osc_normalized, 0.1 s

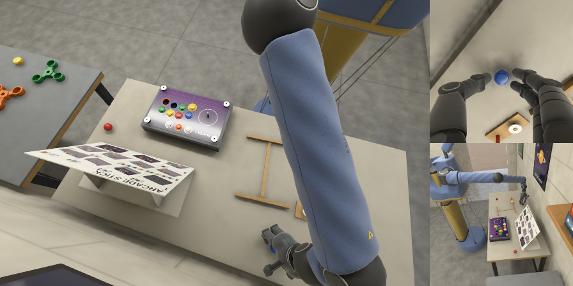R 955 23 35, -1 -1 -100, -68 -74 1, 40, tips 0 -32 177, 15 31 178, -15 31 178. Base. Camera 971 -183 765, -36 -17 -92, -40 92 -1

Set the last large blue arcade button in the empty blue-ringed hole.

[0.000, 0.001, -0.002, 0.000, 0.000, 0.000, 0.47, 0.000, 0.000, 0.000, 0.000, 0.000, 0.000, 0.000, 0.000, 0.000, 0.000, 0.000, 0.000]
